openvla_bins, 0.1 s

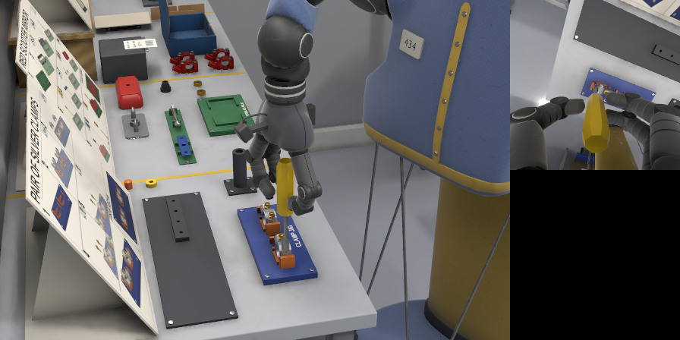R 48 48 1298, 2 87 49, -49 -42 77, 30, tips 0 -27 159, 15 26 160, -15 25 160. Base. Camera 813, -2 -87 -49

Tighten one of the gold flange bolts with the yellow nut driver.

127 127 128 128 94 110 50 128 128 128 128 128 128 128 128 128 128 128 128
